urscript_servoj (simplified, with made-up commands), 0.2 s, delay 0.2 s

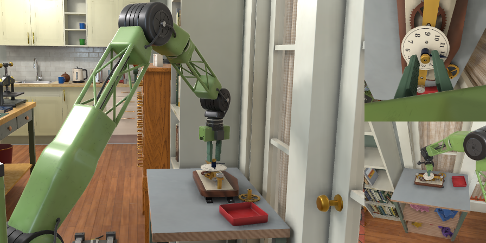R joints -7 34 95 0 51 115, 864 93 111, 0 0 -100, 95 -32 0, 26. Torso joints 535. Base. Camera -353 -889 526, 72 68 -16, 69 -72 1
servoj([-0.1153, 0.5875, 1.6570, -0.0008, 0.8979, 2.0155])
rq_move(192)
set_torso([0.535])
set_base([0.000, 0.000, 0.0000])

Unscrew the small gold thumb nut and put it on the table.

servoj([-0.1155, 0.5886, 1.6580, -0.0013, 0.8959, 1.7174])
rq_move(241)
set_base([0.000, 0.000, 0.0001])
